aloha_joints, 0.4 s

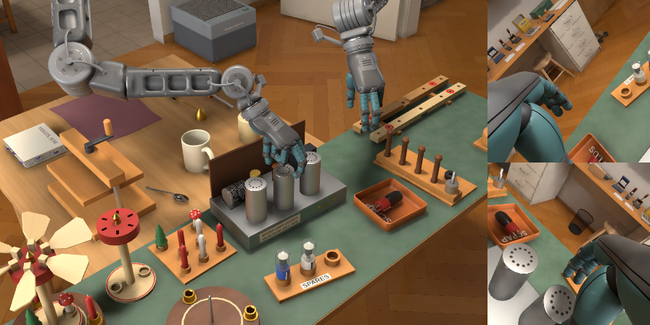R joints 48 13 -81 91 23 -58 44, 473 118 926, 2 2 -100, 78 62 3, 65, tips 16 6 125, 24 86 126, 6 86 126, -10 42 58. L joints 2 54 -15 126 31 -72 39, 473 298 1026, 1 0 -100, -100 0 -1, 84, tips 15 3 124, 24 -96 126, 6 -96 125, -10 -40 66. Torso joints 488. Base. Camera 1513 -232 1770, -77 19 -61, 27 96 -4
[0.033, 0.950, -0.263, 2.204, 0.536, -1.251, 0.689, 0.87, 0.015, 0.003, 0.124, 0.024, -0.096, 0.126, 0.006, -0.096, 0.125, -0.010, -0.040, 0.066, 0.837, 0.234, -1.419, 1.588, 0.407, -1.021, 0.776, 0.68, 0.016, 0.006, 0.125, 0.024, 0.086, 0.126, 0.006, 0.086, 0.126, -0.010, 0.042, 0.058, 0.488, 0.000, 0.000, 0.000]

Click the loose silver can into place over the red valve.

[0.033, 0.950, -0.263, 2.206, 0.536, -1.253, 0.689, 0.87, 0.015, 0.003, 0.124, 0.024, -0.096, 0.125, 0.006, -0.096, 0.125, -0.010, -0.040, 0.065, 0.906, 0.377, -1.336, 1.824, 0.531, -1.160, 0.738, 0.79, 0.015, 0.002, 0.124, 0.024, 0.092, 0.125, 0.006, 0.092, 0.125, -0.010, 0.041, 0.065, 0.487, 0.000, 0.000, 0.000]
